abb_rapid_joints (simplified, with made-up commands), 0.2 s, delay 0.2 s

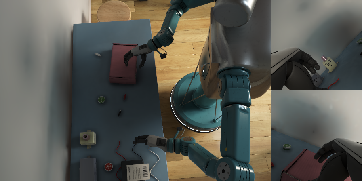R joints 50 23 -69 116 -4 -68 84, 510 29 105, 25 43 -87, 96 2 29, 59, tips 15 10 124, 21 83 125, 4 84 125. L joints 9 96 -60 123 -65 -57 143, 427 429 95, 61 4 -79, -79 3 -61, 49, tips 15 -15 124, 21 -79 126, 4 -80 126. Torso joints 183. Base. Camera 434 581 1221, 4 -34 -94, -99 -10 -1
T_ROB_R: MoveAbsJ [49.6,23.0,-69.0,116.3,-4.5,-68.2,83.9], v10, fine, tool0;
T_ROB_R: g_MoveTo 58.7;
T_ROB_R: Set_thumb [15.4,10.1,124.5];
T_ROB_R: Set_index [21.0,83.4,125.2];
T_ROB_R: Set_middle [4.1,84.1,124.8];
T_ROB_L: MoveAbsJ [8.6,96.4,-59.7,123.3,-65.3,-57.4,143.1], v10, fine, tool0;
T_ROB_L: g_MoveTo 49.4;
T_ROB_L: Set_thumb [14.7,-14.8,124.4];
T_ROB_L: Set_index [20.9,-78.9,125.6];
T_ROB_L: Set_middle [3.9,-79.5,125.6];
Set_torso [183.4];
Set_base [0.0,0.0,0.0];

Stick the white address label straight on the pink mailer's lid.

T_ROB_R: MoveAbsJ [49.7,23.0,-68.9,116.4,-4.4,-68.4,83.8], v10, fine, tool0;
T_ROB_R: g_MoveTo 60.2;
T_ROB_R: Set_thumb [15.5,8.9,124.4];
T_ROB_R: Set_index [20.9,84.3,125.2];
T_ROB_R: Set_middle [4.1,84.7,124.8];
T_ROB_L: MoveAbsJ [3.1,93.8,-69.1,112.3,-73.2,-81.7,155.0], v300, fine, tool0;
T_ROB_L: g_MoveTo 49.2;
T_ROB_L: Set_thumb [14.7,-14.6,124.4];
T_ROB_L: Set_index [21.2,-78.5,125.6];
T_ROB_L: Set_middle [4.0,-79.1,125.8];
Set_base [0.1,-0.1,0.0];
